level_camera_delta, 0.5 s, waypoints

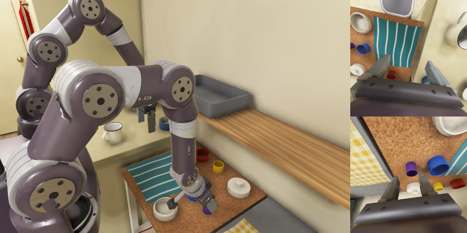R 113 606 523, 39 88 29, -60 0 80, 51. L -122 442 789, 0 100 0, -53 0 85, 94. Base. Camera 1473, 0 46 89, 100 0 0

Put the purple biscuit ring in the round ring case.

R515529524500497500500 L500500500 B500500500
